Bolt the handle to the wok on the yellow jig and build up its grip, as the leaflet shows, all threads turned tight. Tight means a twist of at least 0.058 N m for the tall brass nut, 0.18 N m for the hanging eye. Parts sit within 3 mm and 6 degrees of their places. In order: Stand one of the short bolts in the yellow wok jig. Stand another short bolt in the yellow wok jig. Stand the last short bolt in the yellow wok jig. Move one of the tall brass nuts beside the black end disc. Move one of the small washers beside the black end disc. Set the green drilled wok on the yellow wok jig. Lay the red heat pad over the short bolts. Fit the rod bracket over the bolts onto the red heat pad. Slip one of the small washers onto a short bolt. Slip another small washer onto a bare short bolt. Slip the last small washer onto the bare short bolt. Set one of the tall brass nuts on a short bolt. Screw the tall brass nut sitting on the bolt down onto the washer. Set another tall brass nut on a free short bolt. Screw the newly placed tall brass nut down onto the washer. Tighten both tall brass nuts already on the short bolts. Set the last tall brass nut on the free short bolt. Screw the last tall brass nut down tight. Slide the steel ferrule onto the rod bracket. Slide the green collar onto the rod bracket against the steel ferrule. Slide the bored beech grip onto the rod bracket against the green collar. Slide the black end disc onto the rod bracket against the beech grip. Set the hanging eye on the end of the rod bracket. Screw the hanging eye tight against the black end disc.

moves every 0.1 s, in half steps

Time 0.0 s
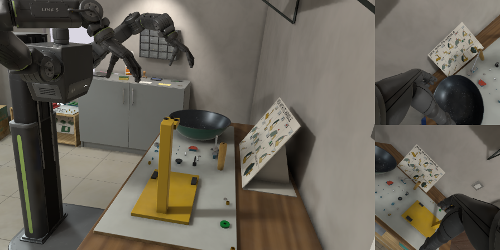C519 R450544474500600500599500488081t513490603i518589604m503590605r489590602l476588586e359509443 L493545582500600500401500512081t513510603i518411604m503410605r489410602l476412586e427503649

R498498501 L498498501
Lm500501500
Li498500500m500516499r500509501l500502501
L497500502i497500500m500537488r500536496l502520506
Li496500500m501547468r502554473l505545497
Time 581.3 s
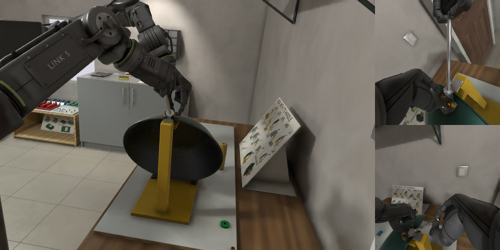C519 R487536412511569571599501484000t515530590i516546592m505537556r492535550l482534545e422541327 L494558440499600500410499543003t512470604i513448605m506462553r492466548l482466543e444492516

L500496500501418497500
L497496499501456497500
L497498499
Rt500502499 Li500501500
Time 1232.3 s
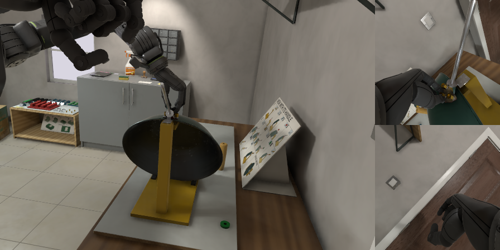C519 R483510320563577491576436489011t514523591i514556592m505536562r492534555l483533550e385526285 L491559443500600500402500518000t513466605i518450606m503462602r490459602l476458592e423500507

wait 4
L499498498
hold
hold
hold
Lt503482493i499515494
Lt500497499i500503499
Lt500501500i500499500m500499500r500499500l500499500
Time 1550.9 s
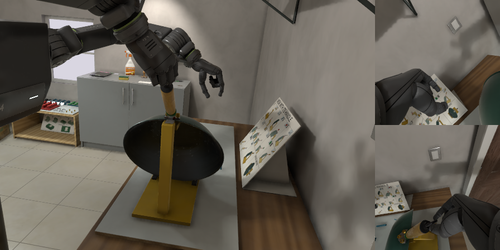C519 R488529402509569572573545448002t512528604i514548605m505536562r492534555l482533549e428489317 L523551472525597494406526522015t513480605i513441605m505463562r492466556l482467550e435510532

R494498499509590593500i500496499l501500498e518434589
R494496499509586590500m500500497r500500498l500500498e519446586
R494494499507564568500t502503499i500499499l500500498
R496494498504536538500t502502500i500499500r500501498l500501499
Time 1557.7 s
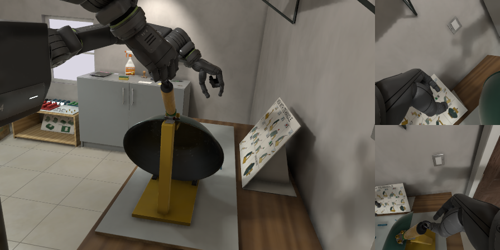C519 R488526399508570571590526464002t513529604i513550605m505536562r492534555l482533550e422488312 L523551472525597494406526522015t513480605i513441605m505463562r492466556l482467550e435510532

R494498499488404400500
R496500498491416415500
R496500498494432430500e486540471
R497500499496444443500e492522484
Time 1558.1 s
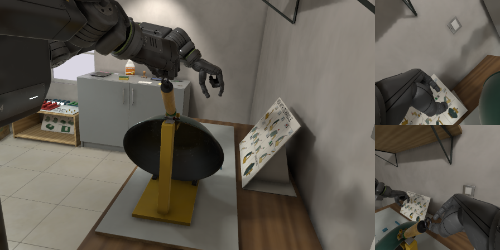C519 R488526399508570571597479510002t513528605i513550605m505536562r492534555l482533550e418498303 L523551471525597494406526522015t513480605i513441605m505463562r492466556l482467550e435510532

R497500499496450447500e504544485
R498498501496450447500
R500500500494446444500
R501500497493442440500
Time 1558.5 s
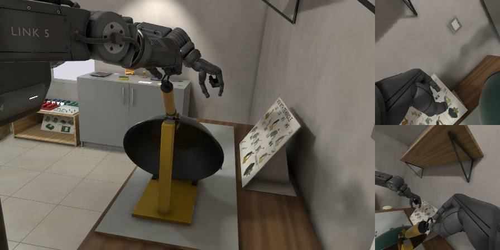C519 R488526400508570571575449542002t513528605i513550605m505536562r492534555l482533550e420511300 L522551472525597494406526522015t513480605i513441605m505463562r492466556l482467550e435510532

R499500496492434431500
R495498496493420418500
R494496499493408406500
R494496499494400401500e577580583
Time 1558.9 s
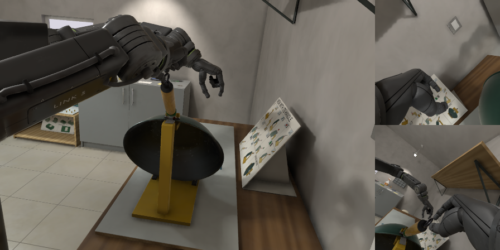C519 R488526399509571570524430567002t513528605i513550605m505536562r492534555l482533550e429536305 L523551471525597494406526522015t513480605i513441605m505463562r492466556l482467550e435510532

R494498499495416417500
R496498501498446446500
hold
hold
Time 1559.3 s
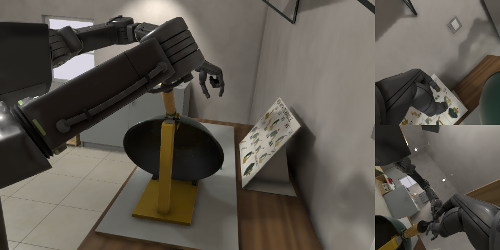C519 R488525399509569572472432568002t513528605i513550605m505536562r492534555l482533550e437541314 L523551472525597494406526522015t513480605i513441605m505463562r492466556l482467550e435510532

hold
R496500498
hold
hold
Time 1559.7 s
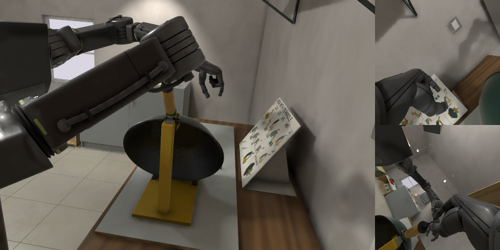C519 R488525399508569572471433568002t513528605i513550605m505536562r492534555l482533550e438541315 L523551471525597494406526522015t513480605i513441605m505463562r492466556l482467550e435510532

R497500499
R497500499
hold
R497500499
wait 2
R498510511
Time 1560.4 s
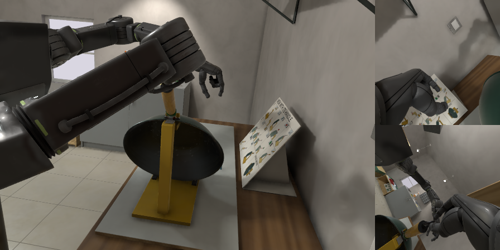C519 R488526399508569572471433568002t513528605i513550605m505536562r492534555l482533550e438541315 L523551471525597494406526522015t513480605i513441605m505463562r492466556l482467550e435510532

R499520520501506504500
R499518520503530529500
R499510510505558559500
R498504501508578581500e443458432
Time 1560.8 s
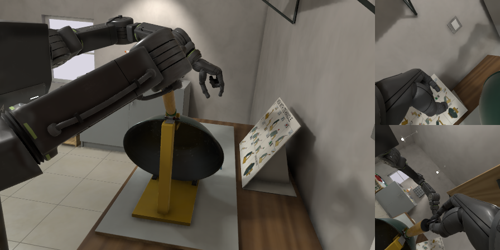C519 R488528402509570571491429570003t513528605i513551605m505536562r492534555l482533550e435542312 L523551472525597494406526522015t513480605i513441605m505463562r492466556l482467550e435510532

R498500497510586587500
R498500497512578579500
R498498497511568567500
R499498498510560558500i499499500
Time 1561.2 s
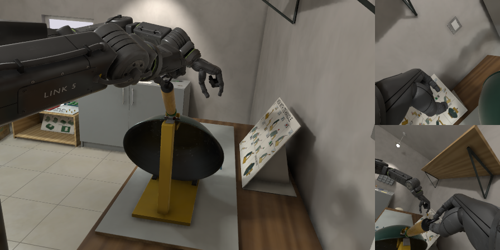C519 R488529402508570571559439553003t512528605i514551605m505536562r492534555l482533550e426527302 L522551471525597494406526522015t513480605i513441605m505463562r492466556l482467550e435510532

R501498497509550549500
R499498496507540539500e471346517
R497498495505530533500e478388522
R497500495503526529500
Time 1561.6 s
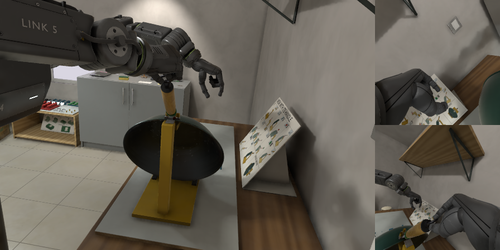C519 R488529403509569572581453535003t512528605i513550605m505536562r492534555l482533550e421502303 L523551472525597494406526522015t513480605i513441605m505463562r492466556l482467550e435510532

R497500495503526527500
R498500494502526525500
R498498494502526525500i499500500
R499498496504536536500
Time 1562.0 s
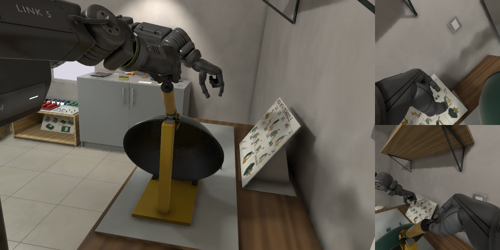C519 R488529402509570571592466522003t513528605i513551606m505536562r492534555l482533550e421503303 L523551472525597494406526522015t513480605i513441605m505463562r492466556l482467550e435510532

R498500497506554556500
R499500496509574575500
R498500494510586587500e528442549
R497500495510590592500
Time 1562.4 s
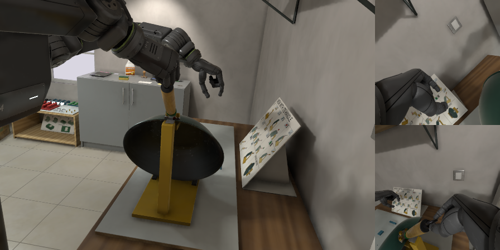C519 R488529402508569572599502487003t513528605i513550605m505536562r492534555l482533550e424499307 L523551472525597494406526522015t513480605i513441605m505463562r492466556l482467550e435510532

R495500496510590592500
R494500499509590593500e531434575
R493498500509590593500e530436581
R493498500509590593500e517424590
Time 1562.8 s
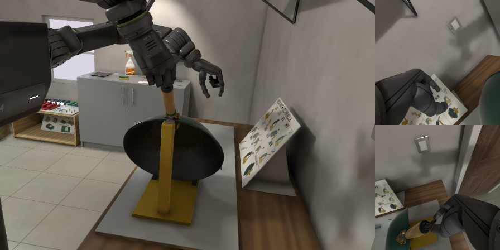C519 R488529402508569572565551443005t511527605i513551606m505536562r492534555l482533550e429488319 L523551471525597494406526522015t513480605i513441605m505463562r492466556l482467550e435510532

R494498502509590593500e508420598
R496496501509576578500t502502499e500430591
R498494501506548549500t503503499i500498499
R499490496502518518500
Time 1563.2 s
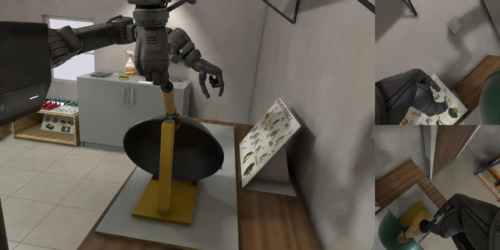C519 R488529402508570571504571430004t511528604i513553606m505537562r492534555l482533550e430477333 L523551472525597494406526522015t513480605i513441605m505463562r492466556l482467550e435510532

R498482482501496494500i500497499
R498478475497472471500t503502500i500496499
R497484478495444441500i500495499
R498492487491420417500i500499500
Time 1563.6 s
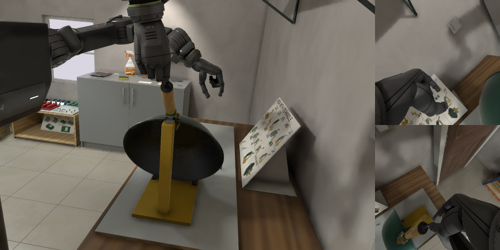C519 R488526399509569572531566432000t514530604i513549605m505537562r492534555l482533550e427476329 L523551472525597494406526522015t513480605i513441605m505463562r492466556l482467550e435510532

R497498495489408404500t499499500i500501500
R497496499488404400500
R496498501487402398500
R496498501487402398500e472564422
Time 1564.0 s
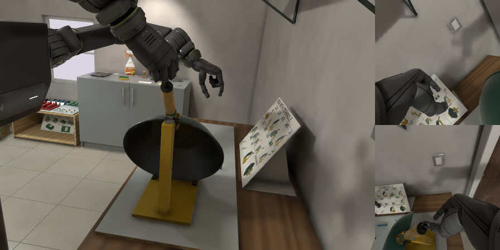C519 R488526399509570571590525464002t513529604i513550605m505537562r492534555l482533550e420481316 L523551472525597494406526522015t513480605i513441605m505463562r492466556l482467550e435510532

R494500499488402400500
R494500499488402400500e483568442
R496500501490400398500e484516477
R500498500491402396500e493470514
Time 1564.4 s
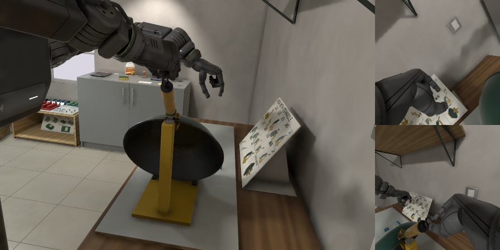C519 R488526399508570571592468521002t513528604i513550605m505537562r492534555l482533550e417491306 L523551471525597494406526522015t513480605i513441605m505463562r492466556l482467550e435510532

R501494497491402396500e512478521
R496498498489402397500e537522512
R492504498487402401500e557558506
R494508494488402402500
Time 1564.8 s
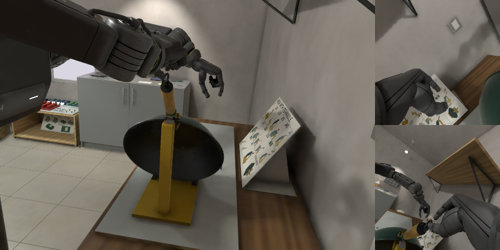C519 R488525400509569572534430563002t513528604i513550605m505537562r492534555l482533550e421491308 L523551472525597494406526522015t513480605i513441605m505463562r492466556l482467550e435510532

R497506495487402401500
R498502497490416416500
R497500499493446447500
hold
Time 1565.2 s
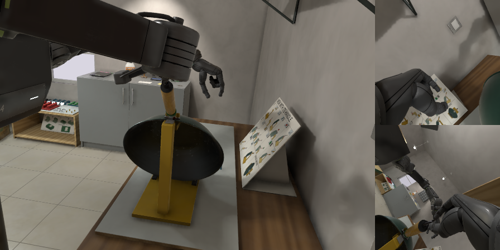C519 R488526399509570571473433569002t513528604i513550605m505537562r492534555l482533550e431497314 L523551472525597494406526522015t513480605i513441605m505463562r492466556l482467550e435510532

R496498501500492493500
hold
hold
hold
hold
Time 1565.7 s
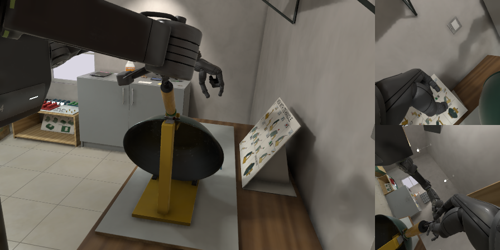C519 R488526399508569572471433568002t513528604i513550605m505537562r492534555l482533550e431497315 L523551471525597494406526522015t513480605i513441605m505463562r492466556l482467550e435510532

hold
R497496499
R497496499
hold
hold
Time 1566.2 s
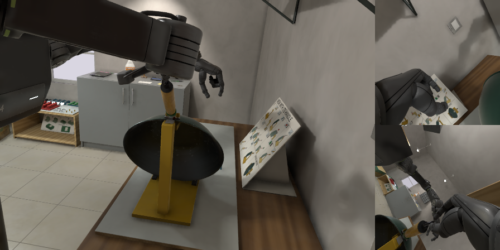C519 R488526399508569572471433568002t513528604i513550605m505537562r492534555l482533550e431497315 L523551471525597494406526522015t513480605i513441605m505463562r492466556l482467550e435510532

R499508510
R502518521501504504500
R502518521503528529500
R501510512507556558500
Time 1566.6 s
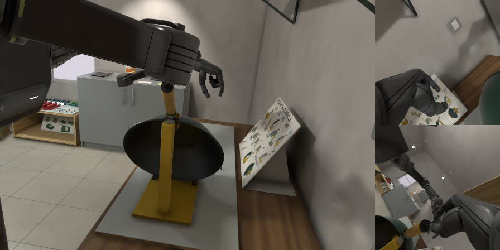C519 R488528402508569571483430570003t513528604i513551605m505537562r492534555l482533550e432498315 L523551472525597494406526522015t513480605i513441605m505463562r492466556l482467550e435510532

R498504501510578580500
R498500497511588589500e445480460
R498500497510590592500
R498502497509590593500
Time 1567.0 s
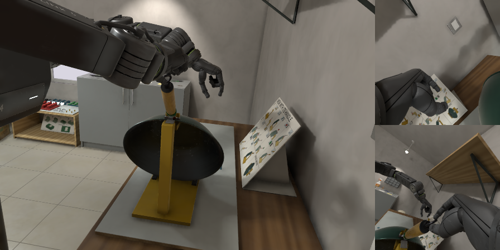C519 R489528402508569572543433560004t512527604i513551605m505537562r492534555l482533550e424495308 L522551471525597494406526522015t513480605i513441605m505463562r492466556l482467550e435510532

R498502497509590593500
R498502497509590593500t501502500
R498502497509590593500
R496502498509590593500
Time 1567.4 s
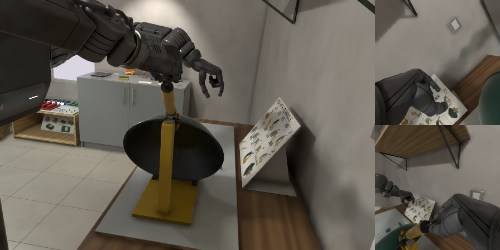C519 R489528402508569572593470519004t512527605i513551605m505537562r492534555l482533550e419491308 L523551471525597494406526522015t513480605i513441605m505463562r492466556l482467550e435510532

R496502498508590591500t502503500i499499501
R496500498508590591500e510430565
R496500498508590591500
R497500499509590593500t502503500
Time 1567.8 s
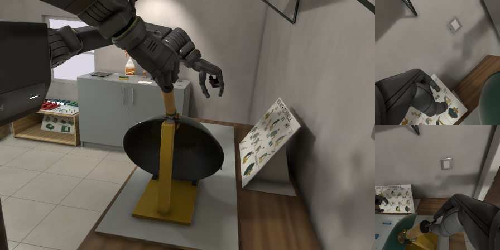C519 R489528402508569572592523467004t512527605i513551606m505537562r492534555l482533550e420480317 L523551471525597494406526522015t513480605i513441605m505463562r492466556l482467550e435510532

R496500501509590593500t502504499i500498499
R496498501509590593500
R497498499509590593500e543486575
R498496501510584587500t503504499
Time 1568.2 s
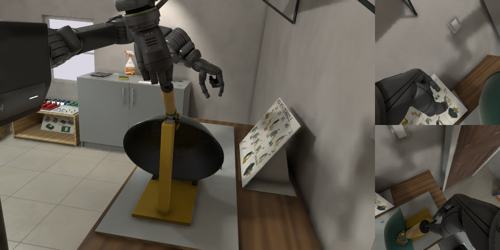C519 R488529402508570571530566431004t512527605i513550606m505537562r492534555l482533550e426476328 L523551472525597494406526522015t513480605i513441605m505463562r492466556l482467550e435510532

R498496501508560562500
R499496498504530531500
R500488486501502502500t503504499i500498499
R499480477498482482500
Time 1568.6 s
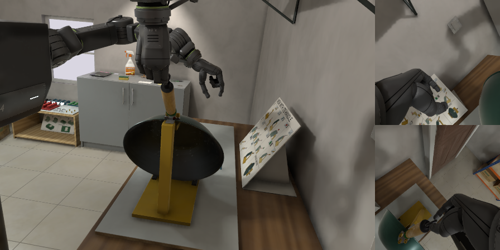C519 R488528401508570571506571430002t512528605i513550606m505537562r492534555l482533550e430476334 L523551472525597494406526522015t513480605i513441605m505463562r492466556l482467550e435510532

R499480477495456453500
R499488484492430426500t502503499e458500444
R498496494490412408500t499498500i500501500e455510432
R496496498490404401500
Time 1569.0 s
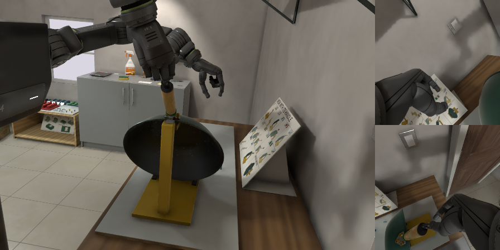C519 R489526399509570571559554440000t514531604i513549605m505537562r492534555l482533550e423476325 L523551471525597494406526522015t513480605i513441605m505463562r492466556l482467550e435510532

R496498501488400400500t498497501
R497498499490400398500e470556419
R497498499490400398500
R496498498490402398500
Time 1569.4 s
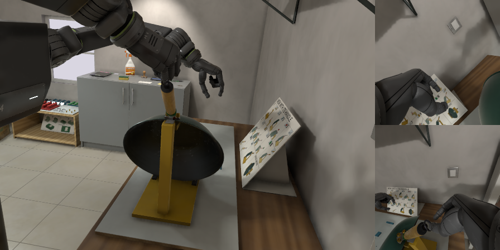C519 R489525399508570571599503487002t513528605i513550605m505537562r492534555l482533550e418484312 L523551471525597494406526522015t513480605i513441605m505463562r492466556l482467550e435510532

R494500499490408406500e489552455
R496502501491414410500
R500498500493416411500e500460529
R501494497493414406500e523490523
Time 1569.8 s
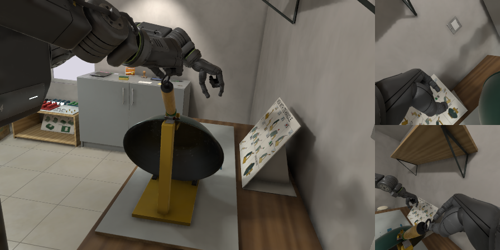C519 R489525399509569572580452536002t513528605i513550605m505537562r492534555l482533550e416485309 L523551471525597494406526522015t513480605i513441605m505463562r492466556l482467550e435510532

R494498499491406403500e544544502
R493504497488402402500e563574497
R496506493487402401500
R497504492488402400500
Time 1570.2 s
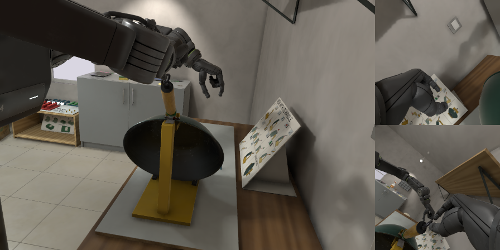C519 R488525400509570571522429567002t513528605i513550605m505537562r492534555l482533550e424493310 L523551471525597494406526522015t513480605i513441605m505463562r492466556l482467550e435510532

R496502498492418419500
R496500501496448450500
hold
hold
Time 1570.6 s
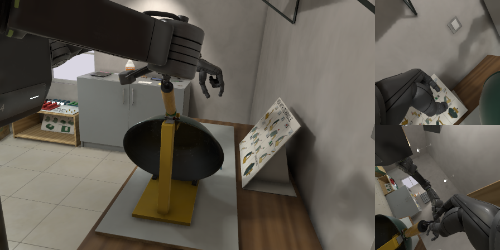C519 R488526399508570571470433568002t513528605i513550605m505537562r492534555l482533550e432497315 L523551472525597494406526522015t513480605i513441605m505463562r492466556l482467550e435510532

hold
hold
R501510512
R500518522501506504500
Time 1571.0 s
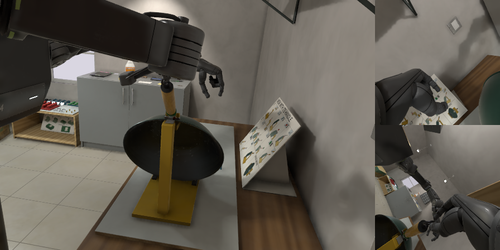C519 R488526400508569572470433568002t513528605i513550605m505537562r492534555l482533550e432497315 L523551471525597494406526522015t513480605i513441605m505463562r492466556l482467550e435510532

R500518522503530529500
R498510511507558558500
R498504501510580580500e449486459
R497500495511588589500
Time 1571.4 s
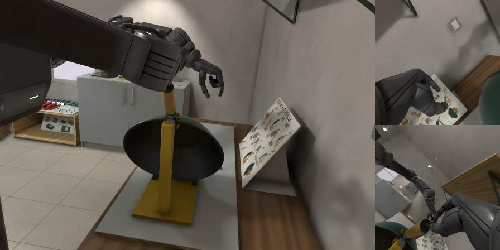C519 R489528403508569572517428568003t512528605i513551605m505537562r492534555l482533550e428497311 L523551472525597494406526522015t513480605i513441605m505463562r492466556l482467550e435510532

R498500497512590593500
R498500497512590593500
R498502497509590593500
R497502495509590593500i499499500
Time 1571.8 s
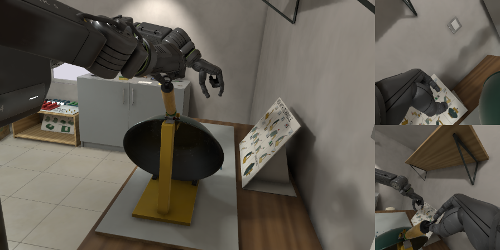C519 R489528402508569572580452537004t512527605i513551605m505537562r492534555l482533550e420494307 L523551471525597494406526522015t513480605i513441605m505463562r492466556l482467550e435510532

R496502498509590593500
R498502497508590591500t502502499e502448535
R498500497508590591500
R496500498508590591500
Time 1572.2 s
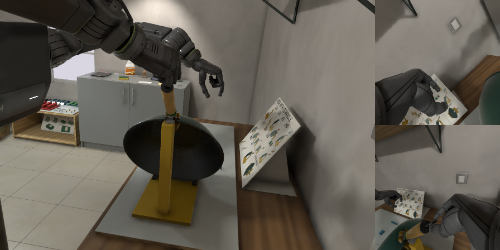C519 R489528402508569572599503486004t512527605i513551605m505537562r492534555l482533550e420486311 L523551471525597494406526522015t513480605i513441605m505463562r492466556l482467550e435510532

R494500499509590593500e517436573
R494500499509590593500t503503499
R496498498509590593500
R497498499510588592500t503504499
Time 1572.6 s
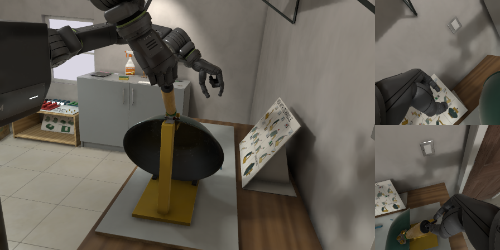C519 R488529402509570571563552442004t512527604i513551605m505537562r492534555l482533550e423477323 L523551472525597494406526522015t513480605i513441605m505463562r492466556l482467550e435510532

R497498499510588592500e543486572
R497496499510584587500
R497496499506560563500t503504499
R499496498t503504499
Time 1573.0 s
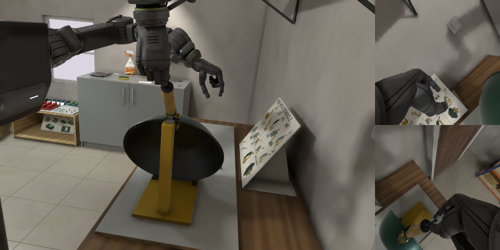C519 R488529402508570571509571430003t512528604i513551606m505537562r492534555l482533550e429476333 L523551472525597494406526522015t513480605i513441605m505463562r492466556l482467550e435510532

R498488487501502502500
R496480476499482481500i500498500
R498480475495454453500t503504500
R499488484492430426500i500499500e460502443
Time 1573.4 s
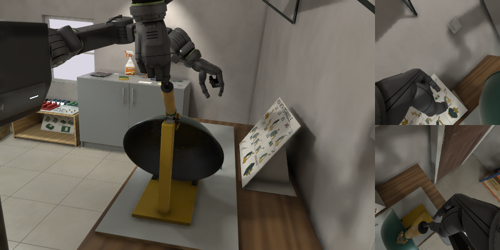C519 R488526399508570571525568431000t515531604i513550606m505537562r492534555l482533550e427475330 L523551472525597494406526522015t513480605i513441605m505463562r492466556l482467550e435510532

R500494493490412408500t499499501e455512432
R497498499490404401500t498497501i500501500
R496498501490402398500
R496498501490400398500e470556419
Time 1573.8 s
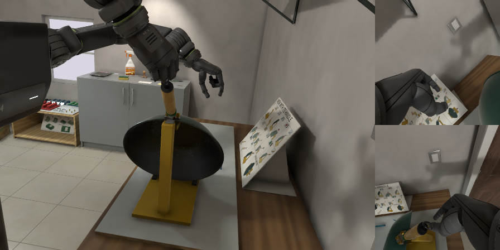C519 R489526399508570571586531460002t513529605i513550606m505537562r492534555l482533550e420479318 L523551472525597494406526522015t513480605i513441605m505463562r492466556l482467550e435510532

R496498498490400398500
R496498498488402400500
R494500499490408406500e489552455
R496502501491414410500
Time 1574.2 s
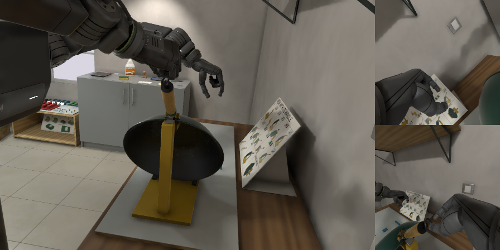C519 R488526399507570571596476514002t513529605i513550606m505537562r492534555l482533550e417490307 L523551471525597494406526522015t513480605i513441605m505463562r492466556l482467550e435510532

R500498500493416411500e499460527
R501494497493414406500e520488523
R496498498491406403500e544542504
R493504497488402402500e561572498
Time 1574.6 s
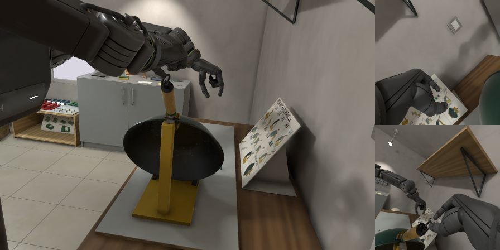C519 R489525400509569572559438552002t513529605i513550606m505537562r492534555l482533550e419487310 L522551472525597494406526522015t513480605i513441605m505463562r492466556l482467550e435510532

R496506493488402402500
R497504495488402400500
R496502498491418417500
R496500501496448450500
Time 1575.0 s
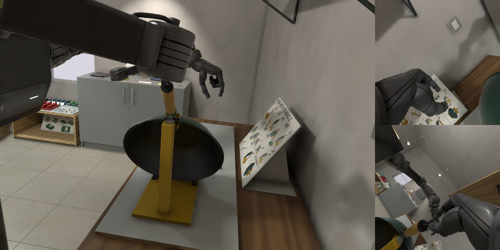C519 R489526399509570571478432570002t513529605i513550606m505537562r492534555l482533550e430496313 L523551471525597495406526522015t513480605i513441605m505463562r492466556l482467550e435510532

hold
hold
hold
hold
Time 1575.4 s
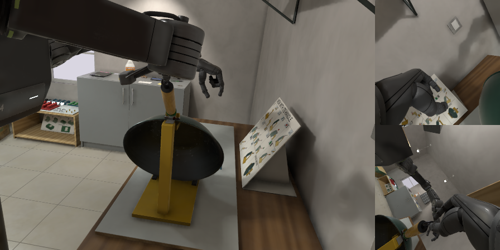C519 R488526399508569572470433568002t513529605i513550606m505537562r492534555l482533550e432497315 L523551472525597494406526522015t513480605i513441605m505463562r492466556l482467550e435510532

R499512513
R501522526499504503500
R501522526502520521500
R500512514505540540500
